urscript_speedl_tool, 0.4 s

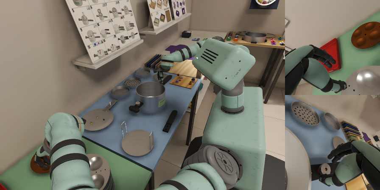R 98 559 999, 1 100 0, -16 0 99, 37, tips 13 15 105, 20 65 106, 5 65 106. L -309 469 316, 0 100 0, 100 0 -7, 44, tips 12 -11 105, 17 -67 105, 3 -68 105. Base. Camera 685, -3 56 83, 100 5 0

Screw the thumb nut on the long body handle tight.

speedl(in_tool([0.000, -0.002, 0.030, 0.00, -0.01, -1.76]), a=5) # right
rq_move(157) # right
set_thumb([0.000, 0.010, 0.000]) # right
set_index([0.000, -0.014, 0.000]) # right
set_middle([0.000, -0.011, 0.000]) # right
speedl(in_tool([0.001, 0.001, -0.001, 0.00, 0.00, 0.00]), a=5) # left
rq_move(116) # left
set_thumb([0.000, 0.000, 0.000]) # left
set_index([0.000, 0.000, 0.000]) # left
set_middle([0.000, 0.000, 0.000]) # left
set_base([0.000, 0.000, 0.000])
